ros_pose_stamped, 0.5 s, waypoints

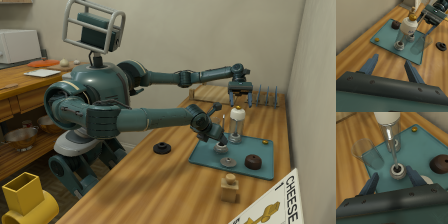R 544 20 67, 23 68 -70, 95 -32 0, 76. L 600 297 120, 24 -78 -58, -95 -30 1, 73. Base. Camera 702 -816 528, -36 85 -39, 92 39 0
right_pose: {position: {x: 0.5443, y: 0.0203, z: 0.0665}, orientation: {x: -0.749, y: -0.537, z: -0.316, w: 0.226}}
right_gripper: {position: 0.0763}
left_pose: {position: {x: 0.5996, y: 0.2970, z: 0.1196}, orientation: {x: 0.718, y: -0.525, z: 0.366, w: 0.274}}
left_gripper: {position: 0.0730}
base: {forward: 0.0000, left: 0.0000, turn_left: 0.000}

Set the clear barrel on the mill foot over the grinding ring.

right_pose: {position: {x: 0.5001, y: 0.0696, z: 0.1246}, orientation: {x: -0.784, y: -0.487, z: -0.328, w: 0.203}}
left_pose: {position: {x: 0.5991, y: 0.2972, z: 0.1200}, orientation: {x: 0.718, y: -0.525, z: 0.367, w: 0.273}}
base: {forward: 0.0001, left: 0.0000, turn_left: 0.000}
